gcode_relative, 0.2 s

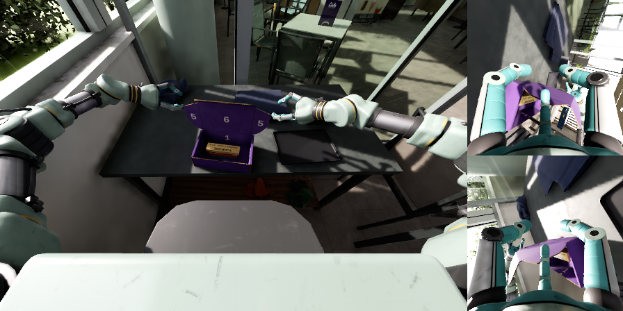R 621 -192 982, 62 60 -50, -66 6 -75, 52, tips 0 -34 147, 29 17 147, -29 17 147. L 682 239 983, 43 -75 -50, 66 -13 74, 51, tips 0 34 147, 29 -16 146, -29 -17 147. Base. Camera 99 0 1401, 58 0 -82, 0 -100 0

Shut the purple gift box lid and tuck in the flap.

T1 G91 G1 X-10.1 Y12.4 Z0.1
T2 G91 G1 X-12.2 Y-9.3 Z-0.4 A0.0 B0.0 C0.0 S51.4
